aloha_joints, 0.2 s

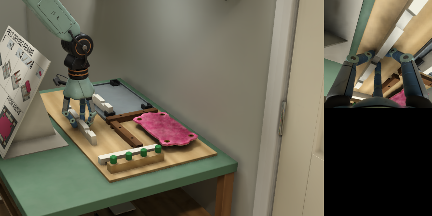R joints -4 44 94 0 37 8, 537 41 27, 0 0 -100, 100 -7 0, 26, tips 0 -17 149, 20 11 147, -20 11 147. Torso joints 319. Base. Camera -38 -1390 732, 48 79 -39, 86 -51 3
[-0.074, 0.766, 1.648, -0.007, 0.651, 0.146, 0.18, 0.000, -0.017, 0.149, 0.020, 0.011, 0.147, -0.020, 0.011, 0.147, 0.319, 0.000, 0.000, 0.000]

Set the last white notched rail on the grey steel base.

[-0.075, 0.719, 1.652, -0.008, 0.693, 0.147, 0.07, 0.000, -0.011, 0.146, 0.018, 0.005, 0.146, -0.019, 0.005, 0.146, 0.319, 0.000, 0.000, 0.000]
